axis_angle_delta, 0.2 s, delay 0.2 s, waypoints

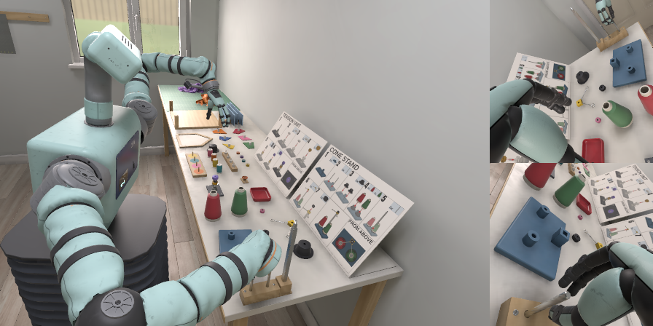R 465 -186 109, 1 6 -100, 23 97 6, 20, tips 12 23 104, 20 55 105, 5 56 105. L 332 329 336, 0 0 -100, -70 72 0, 81, tips 13 10 103, 18 -89 104, 3 -90 105. Base. Camera 376 -724 701, 7 89 -46, 100 -3 8

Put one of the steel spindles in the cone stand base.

right position: 0.0 0.0 -3.8; rotation: -0.45 -0.87 -0.18 0.2; gripper: 2.0; thumb: 0.0 0.0 0.0; index: 0.0 0.0 0.0; middle: 0.0 0.0 0.0
left position: 0.0 0.1 -0.1
base: 0.0 0.0 0.0
